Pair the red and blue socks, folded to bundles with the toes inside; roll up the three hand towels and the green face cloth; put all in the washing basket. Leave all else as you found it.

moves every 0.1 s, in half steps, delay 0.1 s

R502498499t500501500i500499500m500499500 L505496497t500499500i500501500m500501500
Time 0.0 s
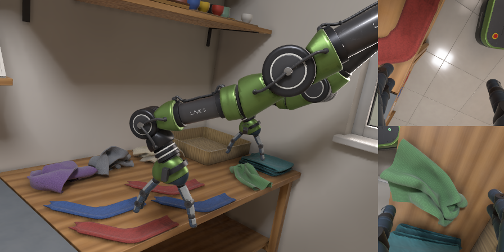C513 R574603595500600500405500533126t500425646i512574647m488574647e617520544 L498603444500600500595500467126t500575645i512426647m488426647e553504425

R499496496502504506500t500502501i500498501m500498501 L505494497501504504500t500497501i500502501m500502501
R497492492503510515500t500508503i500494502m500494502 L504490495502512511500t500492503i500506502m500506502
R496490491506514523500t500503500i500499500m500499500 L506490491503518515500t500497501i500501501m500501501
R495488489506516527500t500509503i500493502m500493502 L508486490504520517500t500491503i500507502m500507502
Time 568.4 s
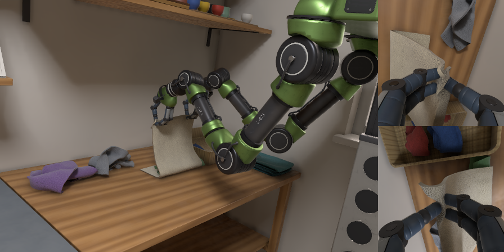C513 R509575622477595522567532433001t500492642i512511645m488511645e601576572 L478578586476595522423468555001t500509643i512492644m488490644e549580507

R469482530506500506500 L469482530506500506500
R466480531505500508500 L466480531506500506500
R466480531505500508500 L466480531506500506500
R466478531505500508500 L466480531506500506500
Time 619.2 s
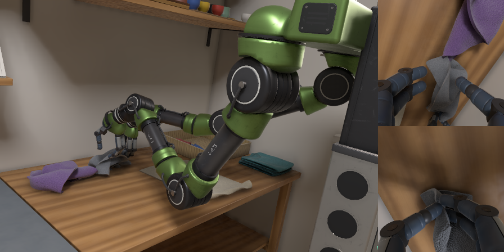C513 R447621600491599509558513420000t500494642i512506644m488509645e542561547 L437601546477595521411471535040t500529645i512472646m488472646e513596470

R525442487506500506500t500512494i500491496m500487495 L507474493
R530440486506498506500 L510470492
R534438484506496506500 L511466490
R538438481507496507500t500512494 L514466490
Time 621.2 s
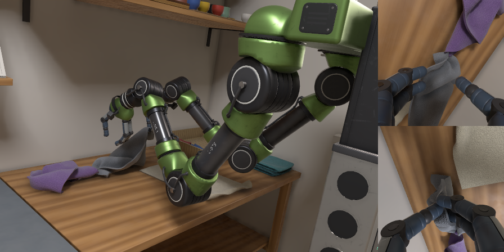C513 R471587586477595521560531426000t500495642i512502643m488508645e562587536 L443587541477595521411471535040t500529645i512472646m488472646e513595472

R500498500
hold
hold
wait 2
R498508480497506501500 L492500479498500499500
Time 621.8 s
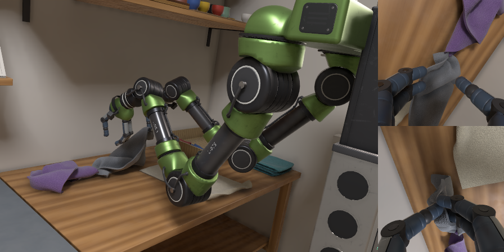C513 R471587586477595521560531426000t500495642i512502643m488508645e561587536 L443587541477595521411471535040t500529645i512472646m488472646e513595472

R495518459494510498500 L482502460499498497500
R492526445492514497500 L474506448498498496500
R491528440490516496500 L471506444498498496500
R492528441490516496500 L471506444498498496500
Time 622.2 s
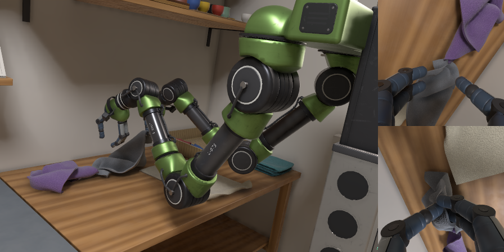C513 R470590580479596519556527422000t500495642i512502643m488508645e561588534 L440587535479596520410473534040t500529645i512472646m488472646e512596470

R492528441490516496500t500513494 L471504444498496496500
R494528442490516496500m500487494 L473506445
R494532442490518496500 L477508447497496498500
R493540444492518495500i500492497m500486494 L483514452496496495500
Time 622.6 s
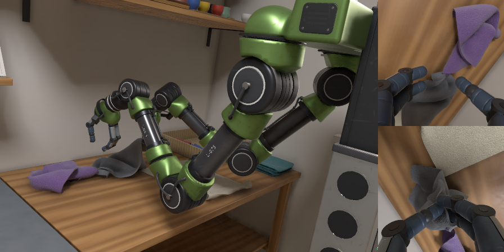C513 R468595571483597516549522416000t500495642i512502643m488509645e560587529 L435588526480596518409475533040t500529645i512472646m488472646e509596466

R494548446492518495500 L488518455494496494500
R495556447490518494500t500513493 L495524459494496494500
R497560448490520494500i500492496m500485494 L498526461494496494500
R498560451490520494500 L501526465494498491500
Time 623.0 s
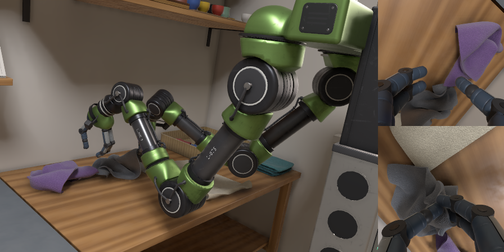C513 R467604560488599511539515409000t500495642i512502644m488509645e559587525 L432592517483597515407479531040t500529645i512472646m488472646e509597462

R500558455490518494500 L501524468494498491500
R501552461492514495500 L502522475494498494500
R503548466492512495500 L503520481494498494500
R504542472494510494500 L505518484494498494500
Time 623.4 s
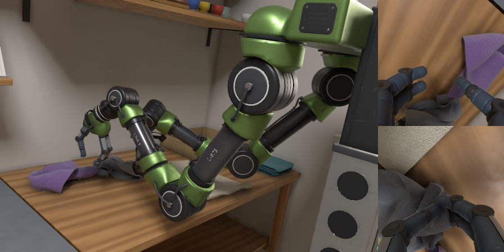C513 R466614552493599507530509405000t500495642i512502643m488508646e558587522 L432597512488599512406485531040t500529645i512472646m488472646e509599460

R503540476494508494500 L506518487494500494500
R504538479494506494500 L506518490494500494500
R505536482493506496500 L505516492
R506524487m500485493 L506510494497500498500
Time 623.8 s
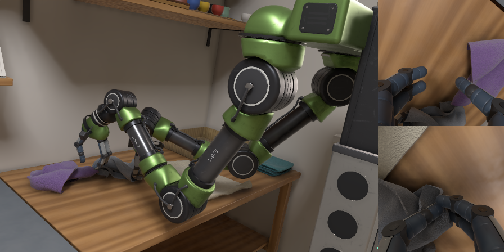C513 R467621548497600504526504403000t500495642i512502643m488508646e557587521 L433600509491599508405489531040t500529645i512472646m488472646e510599459

R504512493
R504504498500502500500
R503500499
hold
